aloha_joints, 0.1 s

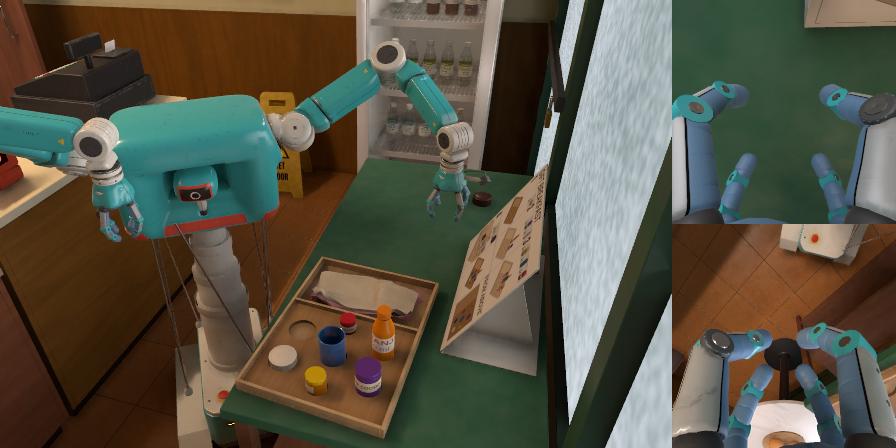R joints 128 65 -95 125 125 -78 21, 329 -164 221, 0 -1 -100, 54 84 -1, 32, tips 0 -22 123, 23 0 123, 0 23 123, -23 0 123. L joints 41 124 -67 102 -62 63 -5, 270 641 81, -1 0 -100, 99 13 -1, 77, tips 0 45 123, 45 0 123, 0 -45 123, -45 0 123. Torso joints 350. Base. Camera 1353 46 841, -81 21 -55, 27 96 -3
[0.715, 2.168, -1.176, 1.776, -1.079, 1.091, -0.094, 0.61, 0.000, 0.045, 0.123, 0.045, 0.000, 0.123, 0.000, -0.045, 0.123, -0.045, 0.000, 0.123, 2.242, 1.143, -1.655, 2.186, 2.174, -1.357, 0.362, 0.26, 0.000, -0.022, 0.123, 0.023, 0.000, 0.123, 0.000, 0.023, 0.123, -0.023, 0.000, 0.123, 0.350, 0.000, 0.000, 0.000]

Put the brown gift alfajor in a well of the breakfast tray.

[0.700, 2.186, -1.282, 1.650, -0.990, 1.061, -0.305, 0.61, 0.000, 0.046, 0.123, 0.045, 0.000, 0.123, 0.000, -0.045, 0.123, -0.046, 0.000, 0.123, 2.242, 1.143, -1.655, 2.186, 2.174, -1.357, 0.362, 0.26, 0.000, -0.022, 0.123, 0.023, 0.000, 0.124, 0.000, 0.023, 0.123, -0.023, 0.000, 0.123, 0.350, 0.000, 0.000, 0.000]
